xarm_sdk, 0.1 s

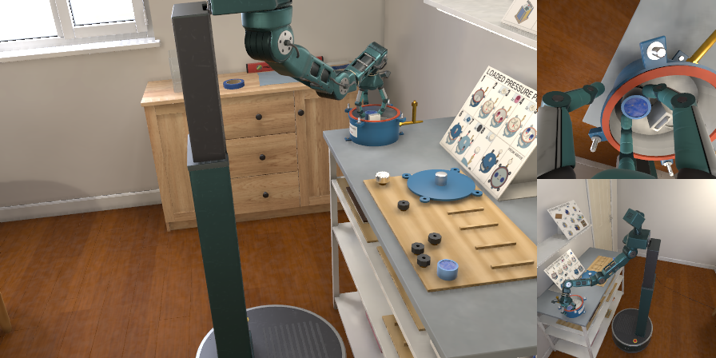R 485 436 79, 0 0 -100, -2 -100 0, 59, tips 0 -45 152, 31 18 154, -29 17 154. Base. Camera -83 -1428 782, 8 89 -45, 99 -13 -8
arm.set_servo_cartesian([485.0, 436.4, 79.5, -179.8, -0.1, -1.2])
arm.set_gripper_position(342)
arm.move_thumb(0.0, -44.9, 152.0)
arm.move_index(30.9, 17.9, 153.9)
arm.move_middle(-29.0, 16.7, 153.8)
base.move(0.0, 0.0, 0.0)

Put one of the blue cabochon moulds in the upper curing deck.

arm.set_servo_cartesian([484.7, 435.1, 99.3, -179.8, 0.0, -1.3])
arm.set_gripper_position(374)
arm.move_thumb(0.0, -48.9, 152.0)
arm.move_index(33.9, 18.9, 152.9)
arm.move_middle(-32.0, 17.7, 152.8)
